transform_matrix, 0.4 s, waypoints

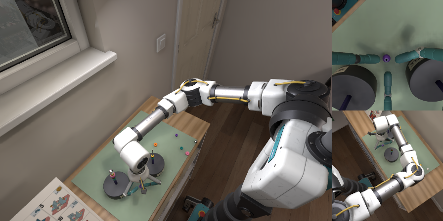R 398 159 886, 1 0 -100, 90 43 0, 31, tips 0 -22 167, 19 11 167, -19 11 167. Camera 155 367 1763, 35 -56 -75, -82 -57 4
matrix: -0.425 0.905 0.005 0.398 0.905 0.426 -0.002 0.159 -0.004 0.004 -1.000 0.886; gripper: 0.031; thumb: 0.000 -0.022 0.167; index: 0.019 0.011 0.167; middle: -0.019 0.011 0.167

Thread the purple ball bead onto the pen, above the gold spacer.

matrix: -0.425 0.905 -0.003 0.399 0.905 0.425 0.003 0.155 0.004 -0.002 -1.000 0.852
